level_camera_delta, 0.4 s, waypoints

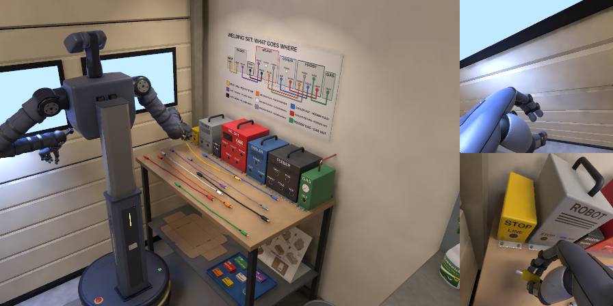R -278 1032 2317, -15 98 10, 97 13 21, 10, tips 15 34 124, 25 58 126, 7 60 124, -10 43 56, -22 42 51. L -924 952 1786, -2 98 19, 93 9 -34, 23, tips 15 -28 124, 24 -66 125, 6 -66 125, -10 -40 66, -21 -39 60. Base. Camera 1938, 1 44 90, 100 -3 0

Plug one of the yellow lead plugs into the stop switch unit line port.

R491502505498534509490t504520493i497489496m499492497r500500500l501499501 L500500500500500500499t500500500i500500500m500501500r500500500l500500500
